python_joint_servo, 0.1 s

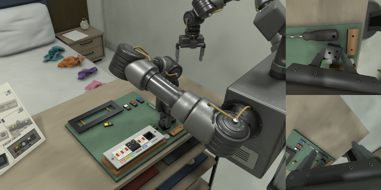R joints 136 19 -130 105 -57 36 -151, 510 -189 251, 0 0 -100, -62 -78 0, 110. L joints 106 8 -115 115 -63 5 84, 429 72 54, 0 0 -100, -94 35 0, 52. Torso joints 687. Base. Camera -124 779 848, 57 -58 -59, -71 -70 0
right.servo_j([2.381, 0.333, -2.268, 1.832, -1.003, 0.637, -2.628])
right.gripper.move(0.110)
left.servo_j([1.847, 0.139, -2.011, 2.013, -1.093, 0.082, 1.472])
left.gripper.move(0.052)
torso.move(0.687)
base.move(0.000, 0.000, 0.000)

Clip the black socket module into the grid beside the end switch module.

right.servo_j([2.381, 0.332, -2.268, 1.831, -1.003, 0.637, -2.628])
left.gripper.move(0.012)
